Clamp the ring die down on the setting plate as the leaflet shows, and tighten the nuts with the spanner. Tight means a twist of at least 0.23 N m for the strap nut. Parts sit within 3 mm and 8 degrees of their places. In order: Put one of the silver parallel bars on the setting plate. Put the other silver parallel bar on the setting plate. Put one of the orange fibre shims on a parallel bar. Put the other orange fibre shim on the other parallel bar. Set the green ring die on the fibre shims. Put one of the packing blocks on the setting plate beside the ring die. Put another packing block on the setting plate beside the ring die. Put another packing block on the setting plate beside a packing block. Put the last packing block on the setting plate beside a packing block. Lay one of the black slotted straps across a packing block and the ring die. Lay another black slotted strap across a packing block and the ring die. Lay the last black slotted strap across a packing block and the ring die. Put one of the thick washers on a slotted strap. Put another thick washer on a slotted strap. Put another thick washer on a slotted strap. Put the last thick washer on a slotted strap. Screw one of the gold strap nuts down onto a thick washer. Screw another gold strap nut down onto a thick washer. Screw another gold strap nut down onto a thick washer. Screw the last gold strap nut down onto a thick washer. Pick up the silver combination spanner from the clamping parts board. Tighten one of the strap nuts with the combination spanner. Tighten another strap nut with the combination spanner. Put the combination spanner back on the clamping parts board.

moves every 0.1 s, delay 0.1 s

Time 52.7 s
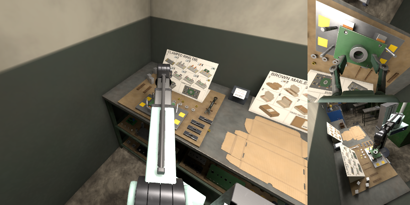C544 R508664427500600501402500518068e507613402

R497461545500482499500
R495479559499480499500
R492495566499479500500
R489505568499480500500
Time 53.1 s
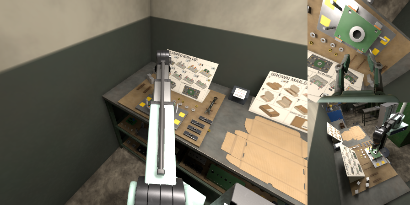C544 R507652442501600501400501497050e506600414

R486510568500482500500
R483512568500484500500
R482513568501486500500
R481515567500487500500
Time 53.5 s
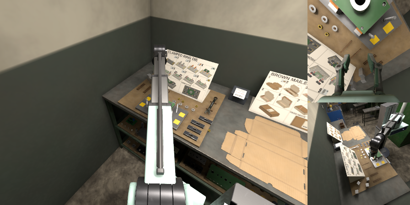C544 R502656465500600500403500477050e502602437

R481516566500488500500
R480516566500488500500
R479516566501488500500
R479516566501487500500
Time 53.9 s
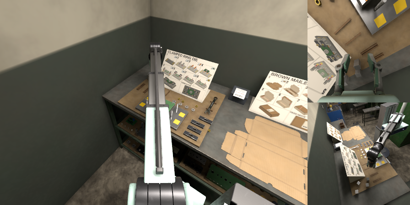C544 R495661487501600500407500463050e496606459

R479516566500486500500
R479516565500486500500
R480517563500487500500
R482516557500488500500
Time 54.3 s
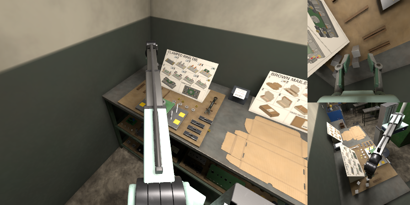C544 R488666509501600500414500449050e490611481

R485515548501490500500
R489515532501492500500
R494513517501494500500
R498509506
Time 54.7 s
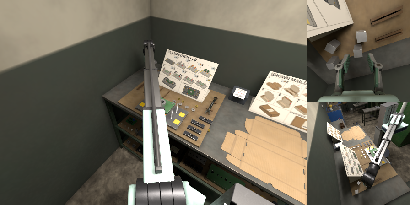C544 R489671529501600500420501441050e491614503

hold
hold
R500500500
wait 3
R500507501499499501500
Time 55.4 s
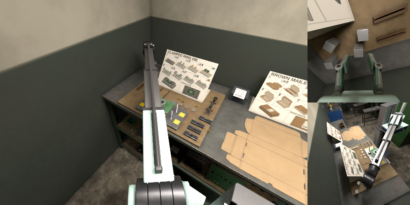C544 R483673524501600501422501438050e484617499

R500515501499498501500
R500523501
R499526501499498500500
R499524500
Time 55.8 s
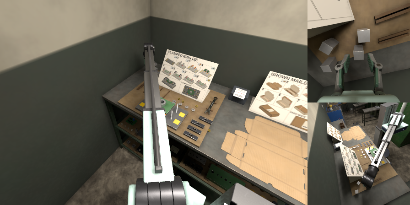C544 R483678525500600500423500437050e485621500

R500518500
R500510500500500500500
hold
R500502500
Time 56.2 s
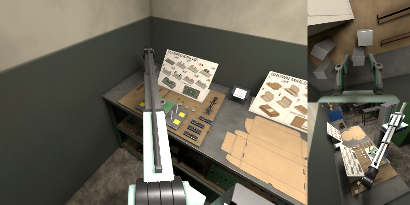C544 R483684525500600499423500436050e485627500

R500501500500500500469
hold
hold
hold
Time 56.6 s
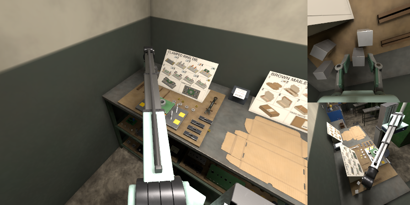C544 R483684525500600499423500436045e485627500

hold
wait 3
R499490499
R495481497500499500500
R482472486500497500500
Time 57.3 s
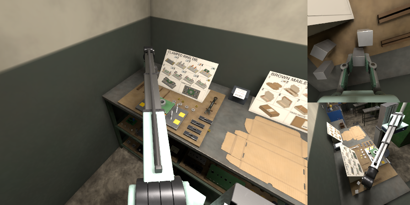C544 R483684525500600499423499436029e485627500

R469469472500495500500
R466474456500493500500
R472481443500492500500
R482488435500493500500
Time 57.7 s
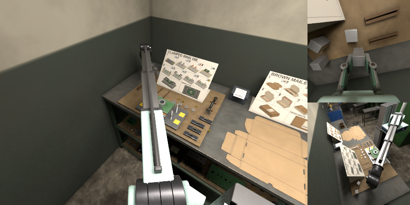C544 R481674523500600499425500433029e483618498

R490492431500494501500
R495494429500495501500
R498496428500495500500
R501497428500495500500
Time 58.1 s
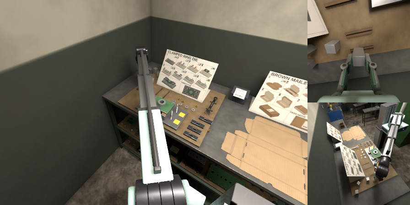C544 R476671501500600500431499428029e479616476

R503498429500495500500
R504498429500495500500
R504498429500495500500
R504499429500495500500
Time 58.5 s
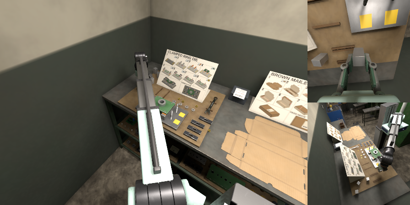C544 R477671477500600500435500424029e480615452

R504499431499495500500
R503501437499495500500
R502503447499496500500
R502507465500497500500
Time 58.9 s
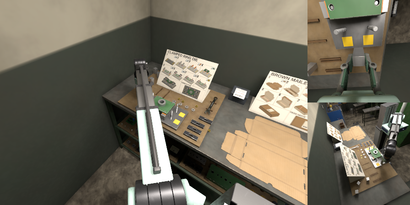C544 R473672448500600500441500420029e477616424

R501509481500498500500
R500507493
R500504498
hold
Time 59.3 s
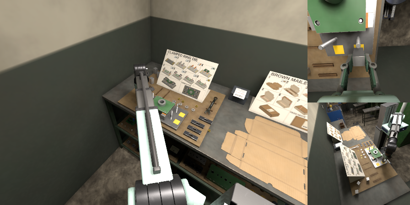C544 R473674439500600500443500418029e477619415

hold
hold
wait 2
R500503499500499499500
R500508499
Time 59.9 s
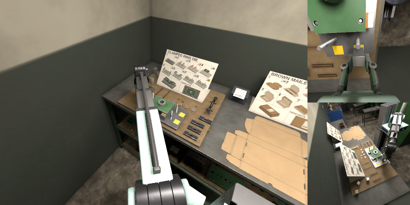C544 R473675439500600500443500418029e477619415

R500510499499499499500
R500509500
R500505500
hold
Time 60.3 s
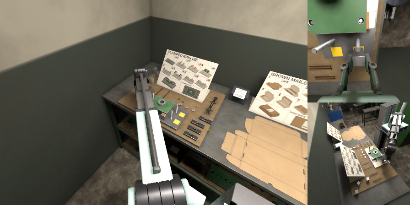C544 R473678439501600499444500417029e477622415

hold
hold
R500500500500500500510
hold
hold
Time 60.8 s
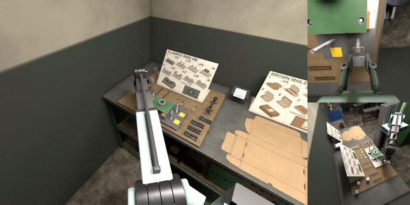C544 R473679439501600499444500417032e477623415

hold
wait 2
R500491500
R500481501500501500500
R501464504501504500500
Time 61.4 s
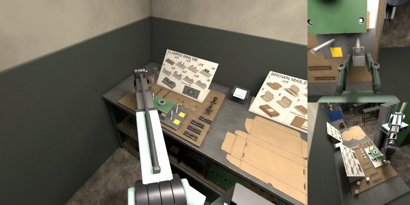C544 R473678439501600499444499417039e477622415

R501453511501508500510
R503457528501513500500
R504470544501515500500
R507486558501515500500
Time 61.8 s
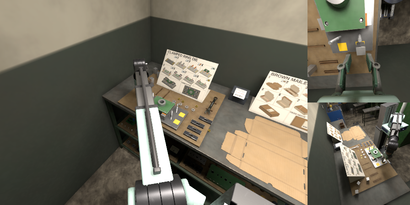C544 R473665442501600500438500422048e477611418

R510498563500512501500
R513505565
R515508565500504500500
R515509564
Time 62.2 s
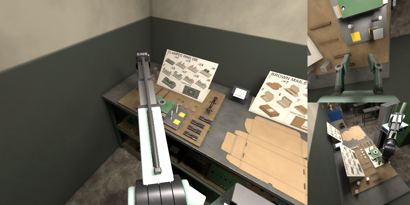C544 R476662462500600500427500432049e479608438

R516509564
R518510564501500500500
R518510564
R518510562
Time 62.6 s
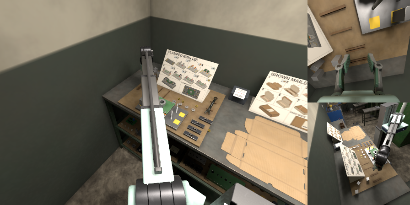C544 R482665484500600500426500433049e483611459

R518510560
R516511554
R513511545
R508512529
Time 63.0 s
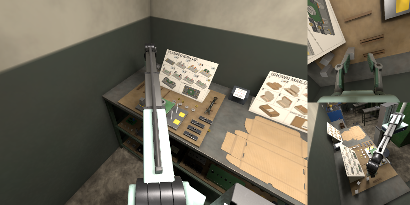C544 R487669504500600500426500433049e488614479

R505511515
R502508506
R501504502
hold
